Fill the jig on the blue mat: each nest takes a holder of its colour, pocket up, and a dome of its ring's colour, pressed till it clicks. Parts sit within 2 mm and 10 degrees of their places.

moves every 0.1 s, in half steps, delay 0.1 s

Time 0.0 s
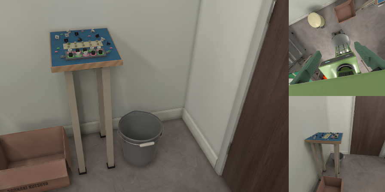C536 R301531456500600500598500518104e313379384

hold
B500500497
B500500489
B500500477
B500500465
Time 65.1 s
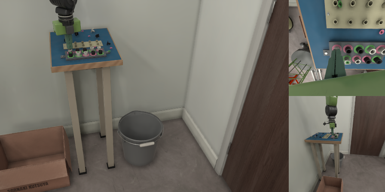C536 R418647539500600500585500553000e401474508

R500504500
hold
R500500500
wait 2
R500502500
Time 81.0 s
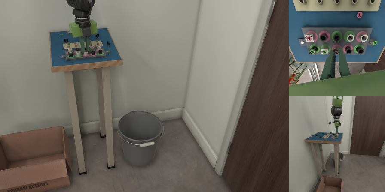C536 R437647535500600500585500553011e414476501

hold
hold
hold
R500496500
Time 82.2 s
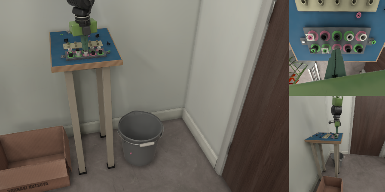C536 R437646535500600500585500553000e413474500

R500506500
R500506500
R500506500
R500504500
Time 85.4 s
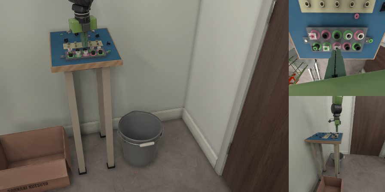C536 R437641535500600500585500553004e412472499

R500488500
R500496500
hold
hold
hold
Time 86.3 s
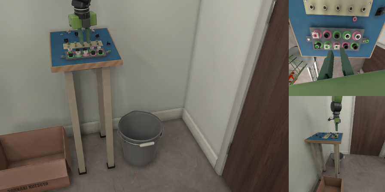C536 R437637537500600500582500557020e411468498

R492490575500474500500
R490494595500472500500
R490500603500472500500
R488506605500474500500
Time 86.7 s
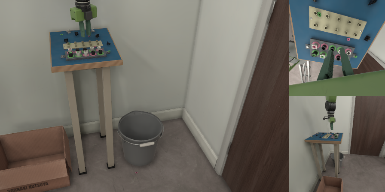C536 R435635554500600500569500572020e406471503

R488512605502476501500
R488518605502476501500
R491526602502474499500
R490534595501472498500
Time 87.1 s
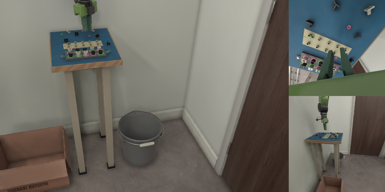C536 R433638577500600500554501584020e400482513

R492542575500474500500
R495544553502476501500
R498536527502484501500
R500524508502492501500
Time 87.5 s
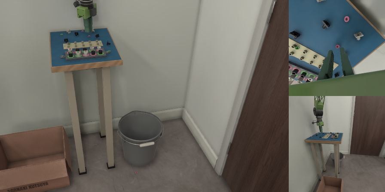C536 R431647592500600499537501593020e397498521

R501514502
hold
hold
hold
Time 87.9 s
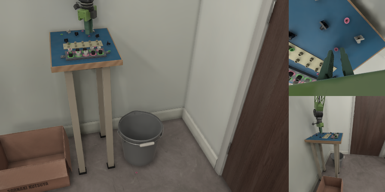C536 R431649593500600500535500594020e397501522

R499506498
R497510497
R498514499
R500514500501498498500
R500514500
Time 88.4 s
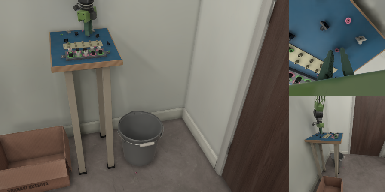C536 R431651592500600500535500593020e397502522

R500510500500500500500
R500506500
R500504500
R500500500500500500489
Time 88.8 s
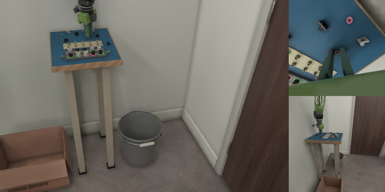C536 R431653592500600500535500594020e398504523

R500500500
hold
hold
R500498500
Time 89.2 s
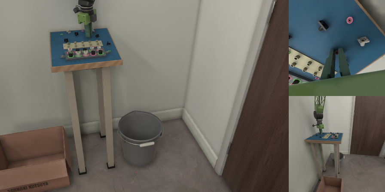C536 R431653592500600500535500594012e398504523

R500490500
R501480496
R501466482500494500500
R503458461500486500500
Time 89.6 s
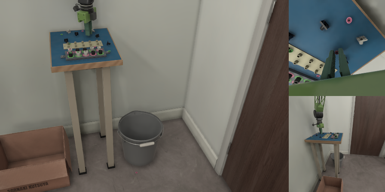C536 R431650591500600500534500594012e397502522

R507460435500484500500
R511468414500484500500
R512476403498484499500
R511482399498484499500
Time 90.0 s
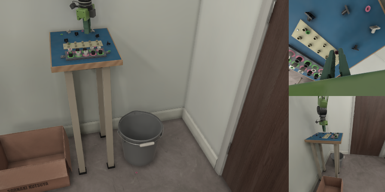C536 R433642576500600501523499597012e400488516

R511490399499486502500
R511494399499486502500
R511500399498484499500
R510504403498484499500
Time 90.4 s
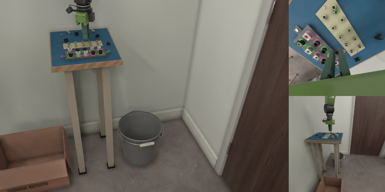C536 R435640554500600501511499599012e406477507

R511510414499484502500
R510512432499484502500
R504512457498488499500
R502512480498492499500
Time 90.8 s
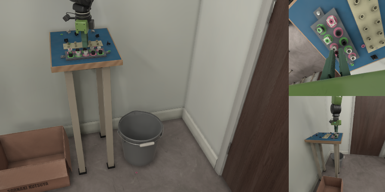C536 R437642537500600500499500600012e412472500

R500510492500496500500
R501508498500498500500
hold
R499502502
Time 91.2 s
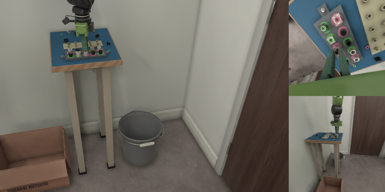C536 R437644535500600500496500600012e413473500

R500502500
hold
hold
hold
R500504500
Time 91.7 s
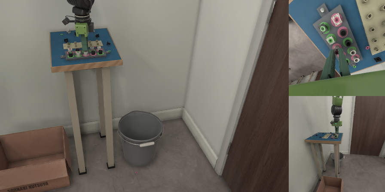C536 R437645535500600500496500600012e413474500

R500510500
R500512500
R500510500
R500506500
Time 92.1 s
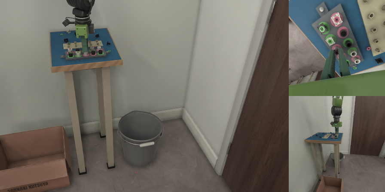C536 R437646535500600500496500600012e414475501

R500504500
hold
hold
hold
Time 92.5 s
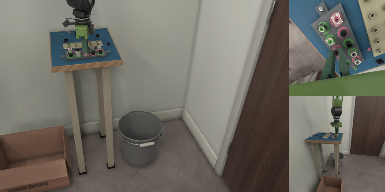C536 R437647535500600500496500600012e414476501

hold
R500502500
R500502500500500500505
hold
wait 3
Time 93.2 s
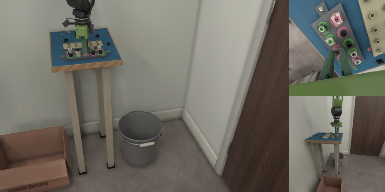C536 R437647535500600500496500600016e414476501

R500496500
R500490500
R500486500
R500488500500500500483
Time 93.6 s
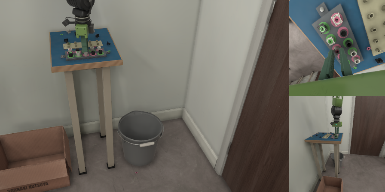C536 R437646535500600500496500600017e413475501

R502496501
R500502500
R500506500
R500506500
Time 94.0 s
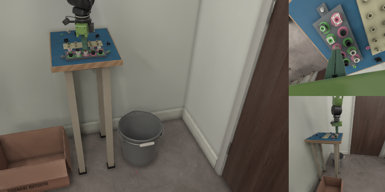C536 R437645535500600500496500600000e413474500

R500506500
R500506500
R500506500
R500506500
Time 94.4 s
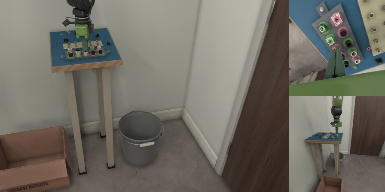C536 R437646535500600500496500600000e414475501

R500506500
R500504500
hold
hold
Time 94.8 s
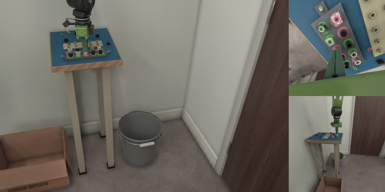C536 R437647535500600500496500600000e414476501

R500502500
R500506500
R500512500
R500518500
hold
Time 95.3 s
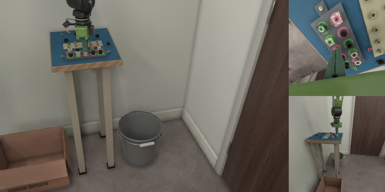C536 R437648535500600500496500600000e414477501

hold
R500524500
R500526500
R500528500
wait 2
R500510500
R499492502
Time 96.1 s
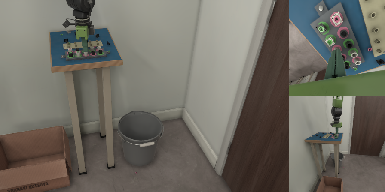C536 R437648535500600500496500600000e414477501

R501482511501510504500
R501478523503518509500
R503484547506526514500
R503488568506530516528
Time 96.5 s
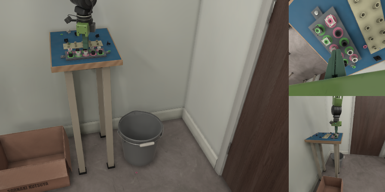C536 R437645539495600502506498600000e414475500

R504490587506532516500
R504494597506530516500
R507496604508530515500
R506498606508530515500
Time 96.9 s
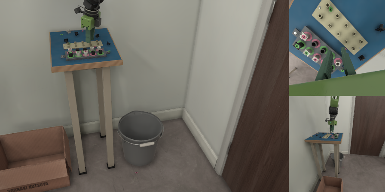C536 R438643558484598508529497596028e415480503

R507502604506530514500
R507506604508530515500
R505510595508530517500
R505510583508530517500
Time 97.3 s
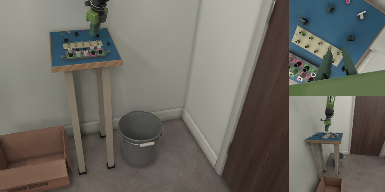C536 R440643581476596517551497586028e415491508

R505512562506528514500
R503512538507524511500
R503510520506516508500
R502508509503510505500
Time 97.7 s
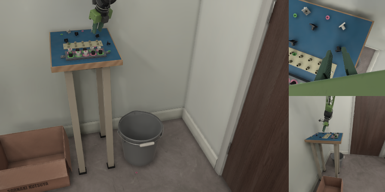C536 R440645593471592526566499575028e416501511

hold
hold
R498500499
hold
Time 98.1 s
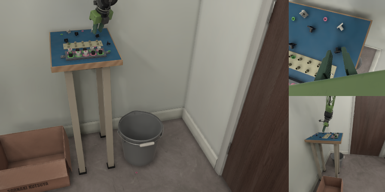C536 R440646593470591528569500573028e417502511

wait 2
R500508500500502500500
R500514500500504500500
R500518500
R500516500
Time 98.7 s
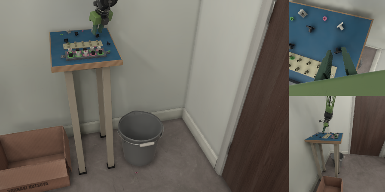C536 R440648593471591528570500572028e417503512

R500516500
R501514498
R501508498
R500504500
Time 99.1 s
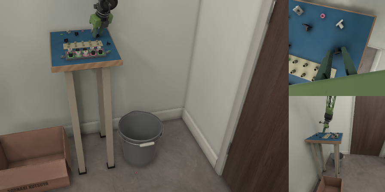C536 R440651593471591528570500572028e417506512

R500504500500500500486
R500502500
hold
hold
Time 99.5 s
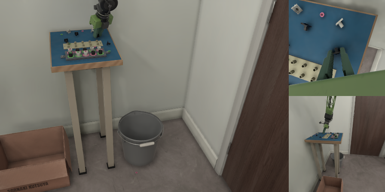C536 R441652593471591528570500572019e418506512

R500500500
R500492500
R501482498498500499500
R502476494492504493500
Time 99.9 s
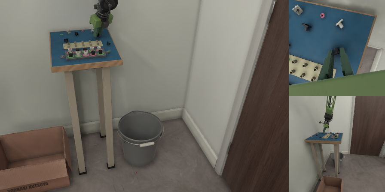C536 R441651593471591528570500572019e418506512

R502476486483506489500
R501474475475508486500
R505478462472512483500
R506480452470512481500
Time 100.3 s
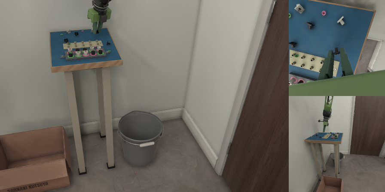C536 R441645589480597516574504567019e414500512

R506480445468512480500
R509484436468512480500
R508488429470512481500
R508490425470512483500
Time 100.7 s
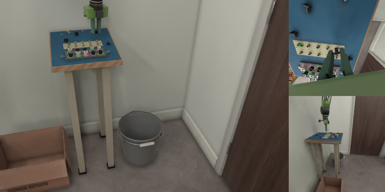C536 R442642578493600498580507560019e408492513

R506492425468512482500
R506494423468512482500
R507494421468512480500
R508498423468512480500
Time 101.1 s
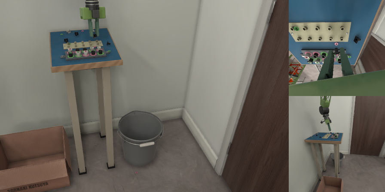C536 R444640560506596474587508549019e405489513

R507502427468512482500
R506504431468512482500
R504504437468512482500
R503506447468512482500
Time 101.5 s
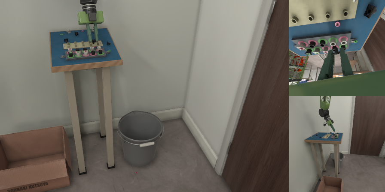C536 R446640544516586452592506540019e403491515

R502508457470510483500
R503508470474510484500
R500506479477508487500
R501506490484506491500
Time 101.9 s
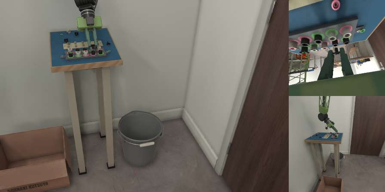C536 R446641536521572434595501531019e402500519

R500506494491504495500
hold
R500502500
hold
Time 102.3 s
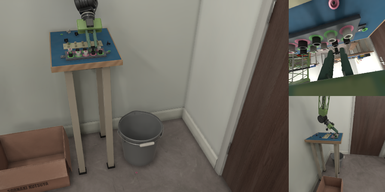C536 R446642535521567429596500529019e402505521

hold
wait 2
R500504500
R500510500
R500512500
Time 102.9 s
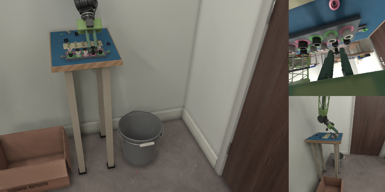C536 R446643535521567429596500529019e402505521

R501512498
R501510498
R500510500
R500510500
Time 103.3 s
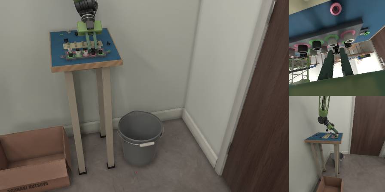C536 R446645535521567429596500529019e403507521

R500510500498500499510
R500506500500500500503
hold
hold
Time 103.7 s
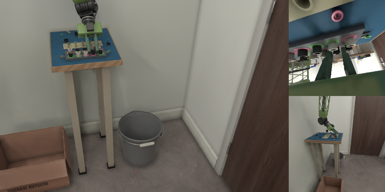C536 R446647535521567429596500529028e403509522

hold
hold
R500500500
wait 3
R500482500
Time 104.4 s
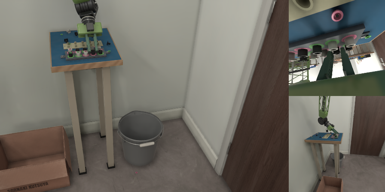C536 R446647535521567429596500529022e403509522

R500466500500498500500
R499468504505494504500
R500482508512488510500
R500488513517482513500
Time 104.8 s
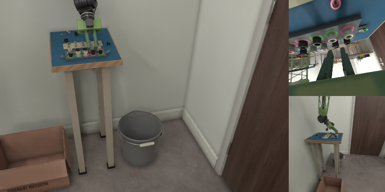C536 R446642535522569431595501531022e402504520

R499490518518478516497
R498494527520478516500
R500496529520478516500
R497496530520478516500
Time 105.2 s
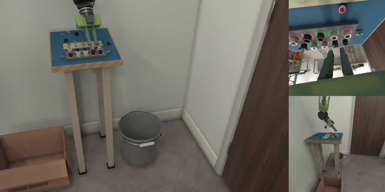C536 R446640539523580444589506546019e401494517

R498498535522478517500
R497502537522478517500
R497504537520478516500
R495508538520478516500
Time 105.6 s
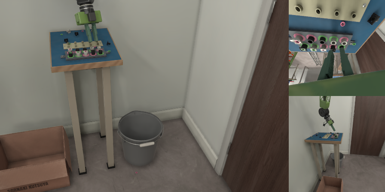C536 R446640545521589459580508560019e402487514

R496512536522478517500
R497514532522478519500
R495516530520478518500
R496520526520478516500
